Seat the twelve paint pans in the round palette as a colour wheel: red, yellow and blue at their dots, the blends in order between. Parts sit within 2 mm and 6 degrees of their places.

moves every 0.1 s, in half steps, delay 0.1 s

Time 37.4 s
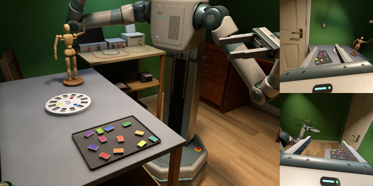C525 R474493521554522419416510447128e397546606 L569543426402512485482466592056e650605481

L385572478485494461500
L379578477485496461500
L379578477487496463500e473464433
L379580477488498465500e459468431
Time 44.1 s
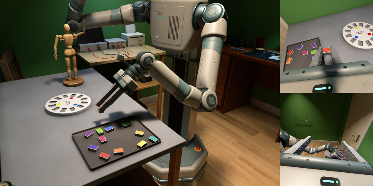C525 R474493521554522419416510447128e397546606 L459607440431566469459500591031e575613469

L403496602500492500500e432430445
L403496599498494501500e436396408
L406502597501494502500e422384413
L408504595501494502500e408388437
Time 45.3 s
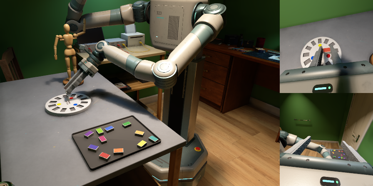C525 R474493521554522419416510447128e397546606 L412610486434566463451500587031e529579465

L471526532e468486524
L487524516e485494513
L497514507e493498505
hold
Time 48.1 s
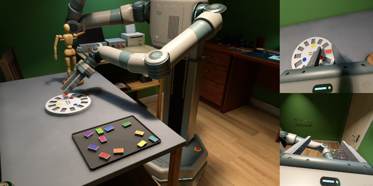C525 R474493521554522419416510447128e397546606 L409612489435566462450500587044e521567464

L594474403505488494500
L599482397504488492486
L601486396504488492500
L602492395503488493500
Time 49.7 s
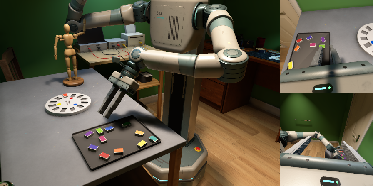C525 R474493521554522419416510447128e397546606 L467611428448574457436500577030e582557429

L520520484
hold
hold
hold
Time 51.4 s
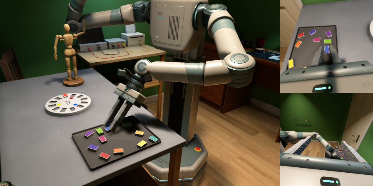C525 R474493521554522419416510447128e397546606 L472621423448574457436500577019e588561430

hold
L503498501500500500493
L503498501500500500504
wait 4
L500480500
L499462503500502500500
L491444511500508500500
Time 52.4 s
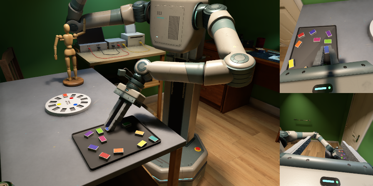C525 R474493521554522419416510447128e397546606 L472620423448574457436500577019e588561430

L483440521500516500500
L467446537500528500500
L457456550500540500500e489464491
L449468560500546500500e483466493
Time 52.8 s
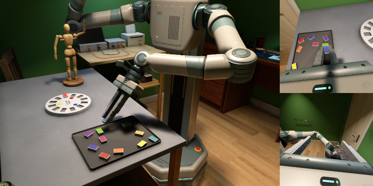C525 R474493521554522419416510447128e397546606 L468611426445574462443500582019e588557429

L446474562501550502500e481468494
L445482565501550502500e473474497
L444486566501552502500
L445490565500552500500
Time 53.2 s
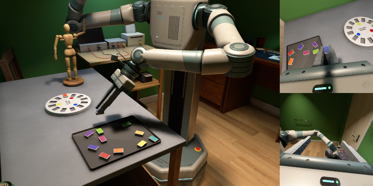C525 R474493521554522419416510447128e397546606 L460608436436574478467500594019e585552428

L445492565500552500500
L445494565500552500500
L445496565501550502500e447476505
L447500564501550502500
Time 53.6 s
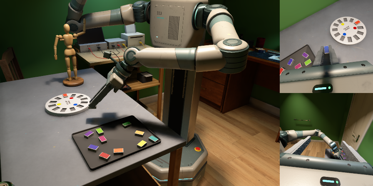C525 R474493521554522419416510447128e397546606 L451607446433574496495500600019e579548428

L447502564501550502500
L447504564501550502500
L447506564501550502500
L450512564498550501500
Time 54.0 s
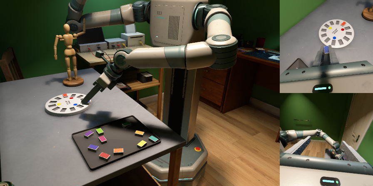C525 R474493521554522419416510447128e397546606 L442608456435574515522500597019e570545429

L453516559498548501500
L460522552499540503500
L470526541501530502500
L484528526501518502500
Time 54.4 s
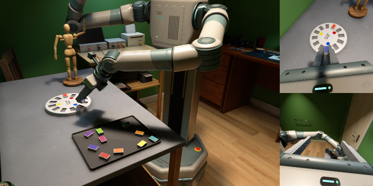C525 R474493521554522419416510447128e397546606 L434611465440574531545500589019e559548433

L493524515
L501516504498504501500
hold
hold
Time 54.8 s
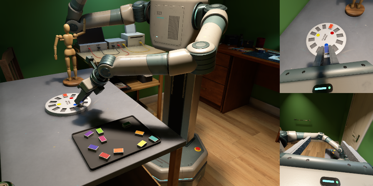C525 R474493521554522419416510447128e397546606 L432615467442574534551500586019e556552435

hold
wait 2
L503502501
L503506501
L503510501
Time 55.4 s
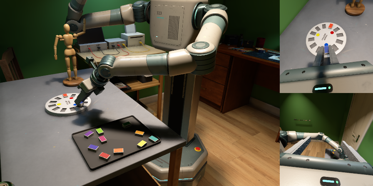C525 R474493521554522419416510447128e397546606 L432615467442574534551501586019e556553435

L503512501
L503512501
L503510501
L503506501
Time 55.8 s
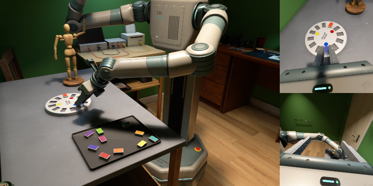C525 R474493521554522419416510447128e397546606 L432618467442574534551500586019e556554436

hold
L503500501
hold
hold
L503498501500500500510
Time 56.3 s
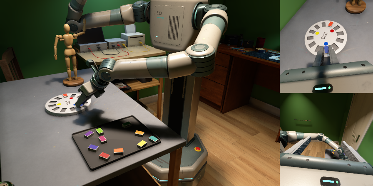C525 R474493521554522419416510447128e397546606 L432619467442574534551500586019e556555436

L503498501500500500508
hold
hold
L503486501
L503470501
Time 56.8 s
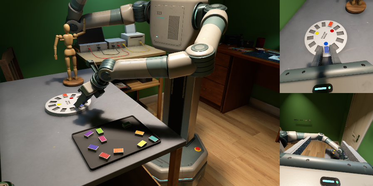C525 R474493521554522419416510447128e397546606 L432619467442574534551500586027e556555436

L506454491
L513448476501498502500e515470487
L525450448502496503500
L536458419503494505500
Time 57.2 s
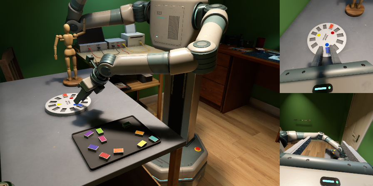C525 R474493521554522419416510447128e397546606 L433612465441574534550500586027e556552435

L546468395505494507500
L552478381505492507500
L555484376505492507503
L554488375503492508500
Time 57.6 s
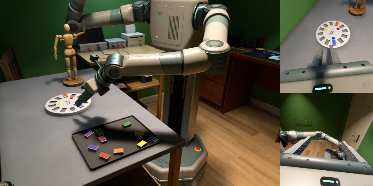C525 R474493521554522419416510447128e397546606 L440608449438571533547500588027e565550431

L556494374503492508500
L554498375503492508500
L555500372504492509500
L555504372504490509500
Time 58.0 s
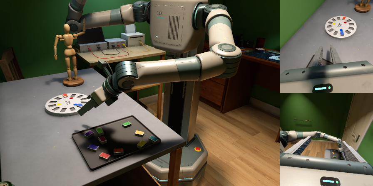C525 R474493521554522419416510447128e397546606 L448607429434568532544500590030e574553430

L554508375503490508500
L554512378503490508500
L551518387502492506500
L544522402502494506500
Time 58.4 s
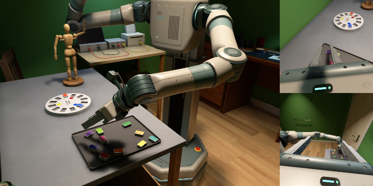C525 R474493521554522419416510447128e397546606 L456608409429564530539500592030e579556430

L534526426501494504500
L522528451501496504500
L513522474
hold
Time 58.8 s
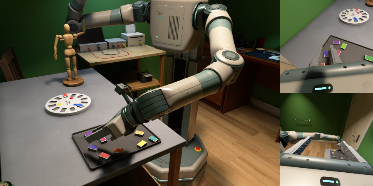C525 R474493521554522419416510447128e397546606 L461613397427562529537500593030e577559431

hold
hold
hold
L501510502
L500520500
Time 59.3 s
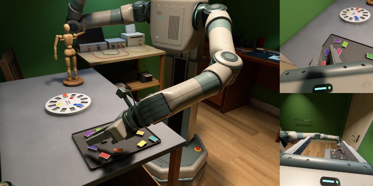C525 R474493521554522419416510447128e397546606 L462614396427562529536500593030e576560431

L500528500
L500528500
L501524502
L501518502
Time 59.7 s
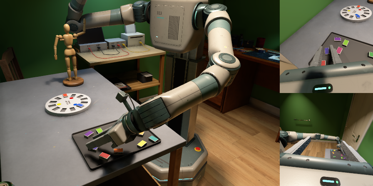C525 R474493521554522419416510447128e397546606 L462618396427562529536500593030e575562432

hold
hold
L502500503
L502500503500500500483
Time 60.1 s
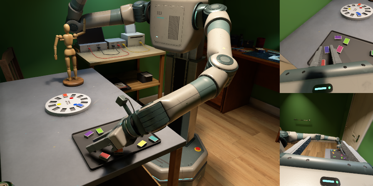C525 R474493521554522419416510447128e397546606 L461620396427562529536500593030e574563433

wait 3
L501498502500500500493
L501498502500500500504
hold
hold
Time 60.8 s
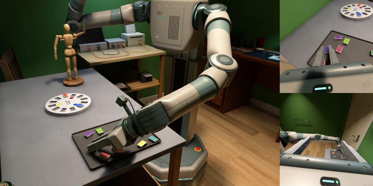C525 R474493521554522419416510447128e397546606 L461620396427562529536500593019e574563433

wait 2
L504480502
L502462506
L496444519
L490440541
L480444572500498500500e539474485
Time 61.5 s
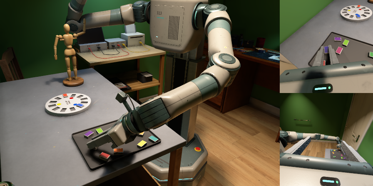C525 R474493521554522419416510447128e397546606 L461617396427562529536500593019e576561432

L469452599500496500500
L462464621500492500500
L459474633500492500500
L458480636501490502500
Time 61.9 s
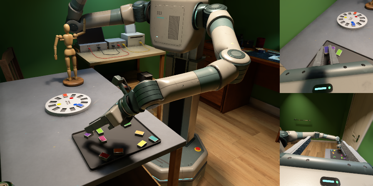C525 R474493521554522419416510447128e397546606 L457609409426562527534500594019e583557429

L458486639501488502500
L458490636501486502500
L458494636501484502500
L460498635502484499500
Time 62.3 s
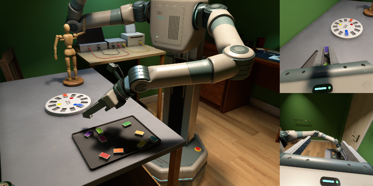C525 R474493521554522419416510447128e397546606 L450607430425562521528501596019e584553428

L461502634502482499500
L461506634502480499500
L460508632501478502500
L458510626501476502500
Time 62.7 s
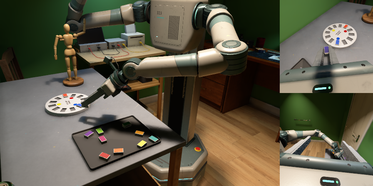C525 R474493521554522419416510447128e397546606 L443608451424563514519500598019e578550428

L461514615499474503500
L467520593499476503500
L477524572499482503500
L486526544
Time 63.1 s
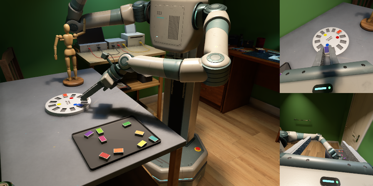C525 R474493521554522419416510447128e397546606 L437610470422562505506500600019e568564435

L496524522501494502500
hold
hold
hold
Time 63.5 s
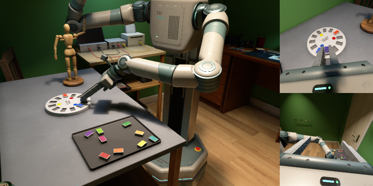C525 R474493521554522419416510447128e397546606 L435614476421562501501500600019e565571439

L503500501
hold
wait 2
L503502501
L501506502
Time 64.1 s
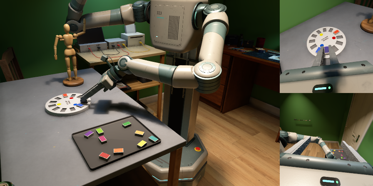C525 R474493521554522419416510447128e397546606 L435615476421562501501500600019e565572439

L501510502e496500501
L501512502
L503512501
L503512501
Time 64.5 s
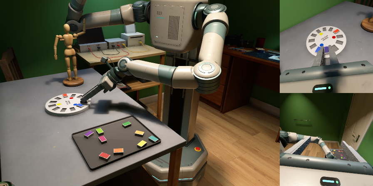C525 R474493521554522419416510447128e397546606 L435617476421562501501500600019e565572439

L503508501
L503504501
hold
hold
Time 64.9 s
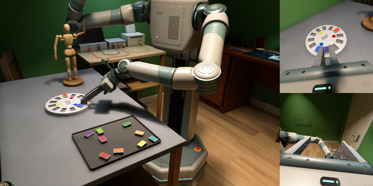C525 R474493521554522419416510447128e397546606 L435618476421562501501500600019e565573439

hold
L503498501500500500510
L503498501500500500508
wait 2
L503490501
L503472501
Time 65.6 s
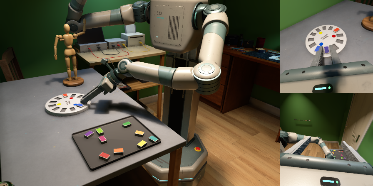C525 R474493521554522419416510447128e397546606 L435618476421562501501500600027e565573439

L506454491500498500500
L516444474500492500500
L530446445499484498500e524468478
L546456412499474498500e543470475
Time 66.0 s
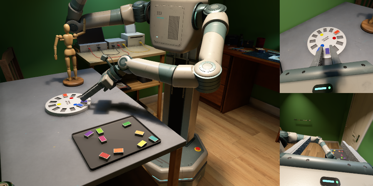C525 R474493521554522419416510447128e397546606 L435613475421562500500500600027e565571438

L557466385499468498500
L565478370499464498500
L568486363500462500513
L571494361502460499500e566494486
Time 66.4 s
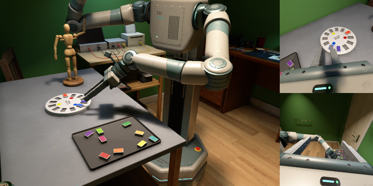C525 R474493521554522419416510447128e397546606 L443607459423563488485500599027e573567434

L571504361501458497500e562496488
L571508361501458497500e558496492
L568518370499462498500e551504496
L559524386499466498500e545506498
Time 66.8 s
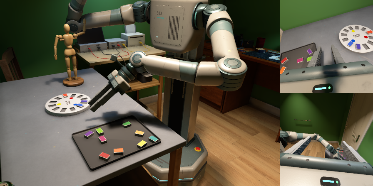C525 R474493521554522419416510447128e397546606 L454607437428564472464500593040e584566432

L548530408499474498500
L533532438500482500500
L519528465500488500500
hold
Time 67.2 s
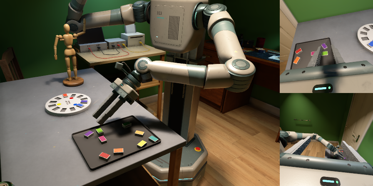C525 R474493521554522419416510447128e397546606 L462612421434564461450500586040e590567432

hold
hold
hold
L502510499
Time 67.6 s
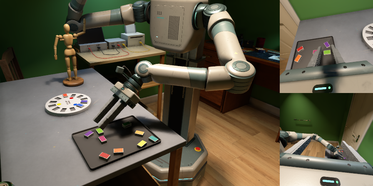C525 R474493521554522419416510447128e397546606 L463614419435564459447500585040e591569433

L502520499
L502528499
L500528500
L500524500
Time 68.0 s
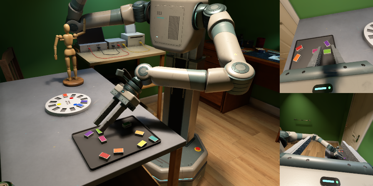C525 R474493521554522419416510447128e397546606 L463617418435564459447500585040e591570433

L501518502
hold
L503504501
hold
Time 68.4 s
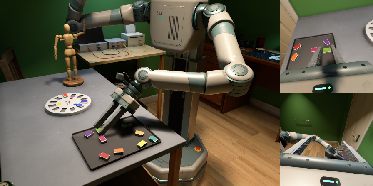C525 R474493521554522419416510447128e397546606 L462620419435564459447500585040e591572434

L503498501500500500485
L501498502
hold
hold
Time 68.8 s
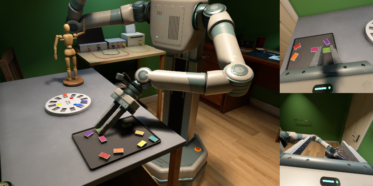C525 R474493521554522419416510447128e397546606 L462620419435564459447500585031e591572434

hold
L502498499500500500493
L502498499500500500504
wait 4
L501480502
L499460503500502500500
L487444514500508500500e490464485
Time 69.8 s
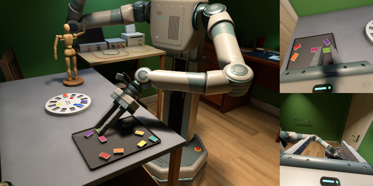C525 R474493521554522419416510447128e397546606 L462620418435564459447500585031e590572434

L473440524500516500500
L448446541500530500500
L431456555500540500500
L418466564501546502500
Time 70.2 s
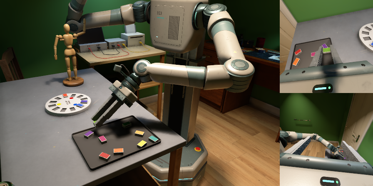C525 R474493521554522419416510447128e397546606 L459612421432564464453500588031e588566432

L413472568501550502500e439458493
L411480572501552502500e431452495
L413486570500552500500
L411490572500550500500
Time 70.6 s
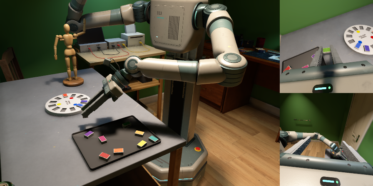C525 R474493521554522419416510447128e397546606 L445608431425564483478500597031e580560431

L413494570500550500500
L411496569501550502500
L413500568499550503500
L413502568499550503500
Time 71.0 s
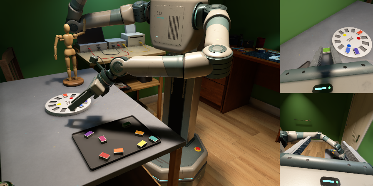C525 R474493521554522419416510447128e397546606 L431607442424565504505500600031e567554432

L414504569499550503500
L417510570501550502500
L420514567501548502500
L433522558501540502500
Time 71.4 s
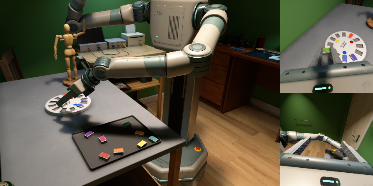C525 R474493521554522419416510447128e397546606 L417608453428564525532500595031e551555438

L450528547499530503500
L472528529498518501500
L489524515498510501500
L499514506
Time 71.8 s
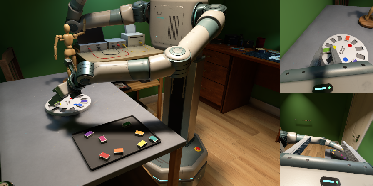C525 R473493521554522419416510447128e397546606 L407613461433564538549500587031e536561448

hold
hold
hold
hold
L503502501
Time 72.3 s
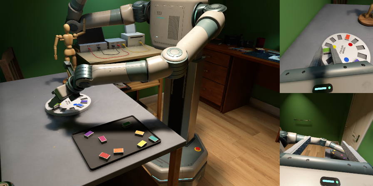C525 R474493521554522419416510447128e397546606 L406615461434564539551500586031e535562450

L504508499
L504512499
L504512499
L504512499
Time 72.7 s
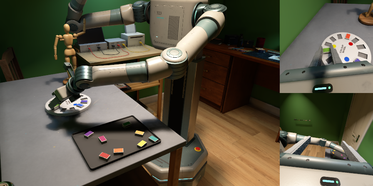C525 R474493521554522419416510447128e397546606 L407616461434564539551500586031e535562450

L503512501
L504508502
hold
hold
